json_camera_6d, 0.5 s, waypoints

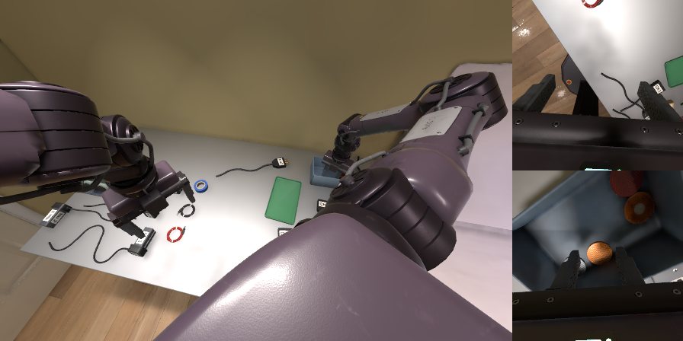R 340 24 836, 0 63 78, 79 47 -38, 47. L -198 96 402, 0 63 78, 72 -54 44, 110. Base. Camera 1494, 0 -63 -78
{"right": {"position": [0.340, 0.024, 0.836], "rotation": [0.608, -0.617, 0.499, 0.794, 0.474, -0.382], "gripper": 0.047}, "left": {"position": [-0.198, 0.096, 0.402], "rotation": [-0.692, -0.560, 0.455, 0.722, -0.537, 0.437], "gripper": 0.110}, "base": [0.000, 0.000, 0.000]}

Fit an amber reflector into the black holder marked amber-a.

{"right": {"position": [0.339, 0.045, 0.857], "rotation": [0.609, -0.620, 0.495, 0.793, 0.475, -0.381], "gripper": 0.047}, "left": {"position": [-0.198, 0.096, 0.401], "rotation": [-0.692, -0.561, 0.454, 0.722, -0.538, 0.436], "gripper": 0.110}, "base": [0.000, 0.000, 0.000]}
